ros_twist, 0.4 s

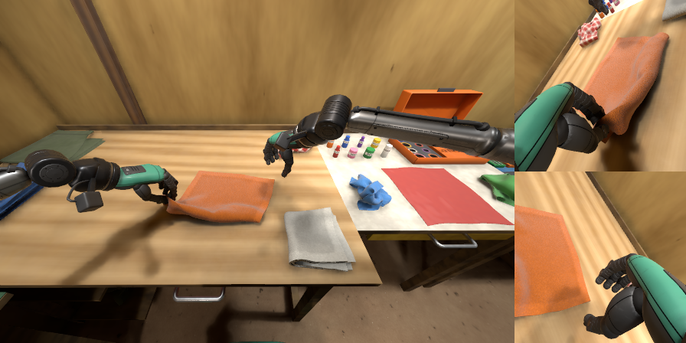R 549 -57 941, 6 4 -100, 81 58 7, 49, tips 15 15 124, 21 79 126, 4 79 125, -12 80 122, -28 82 109. L 464 247 894, 8 -8 -99, -72 68 -11, 1, tips 16 -44 122, 20 -59 125, 5 -59 125, -13 -54 122, -27 -56 109. Base. Head 0 32. Camera 165 0 1260, 75 0 -66, 0 -100 0

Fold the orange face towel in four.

right_twist: {linear: {x: 0.009, y: 0.007, z: -0.015}, angular: {x: -0.01, y: 0.03, z: -0.27}}
right_gripper: {position: 0.050}
right_thumb: {thumb_x: 0.000, thumb_y: 0.000, thumb_z: 0.000}
right_index: {index_x: 0.000, index_y: 0.000, index_z: 0.000}
right_middle: {middle_x: 0.000, middle_y: 0.000, middle_z: 0.000}
right_ring: {ring_x: 0.000, ring_y: 0.000, ring_z: 0.000}
right_little: {little_x: 0.000, little_y: 0.000, little_z: 0.000}
left_twist: {linear: {x: -0.016, y: 0.008, z: -0.041}, angular: {x: 0.03, y: 0.03, z: 0.10}}
left_gripper: {position: 0.000}
left_thumb: {thumb_x: 0.000, thumb_y: 0.000, thumb_z: 0.000}
left_index: {index_x: 0.000, index_y: 0.000, index_z: 0.000}
left_middle: {middle_x: 0.000, middle_y: 0.000, middle_z: 0.000}
left_ring: {ring_x: 0.000, ring_y: 0.000, ring_z: 0.000}
left_little: {little_x: 0.000, little_y: 0.000, little_z: 0.000}
cmd_vel: {linear: {x: 0.000, y: 0.000}, angular: {z: 0.000}}
head: {pan: 0.00, tilt: 0.00}
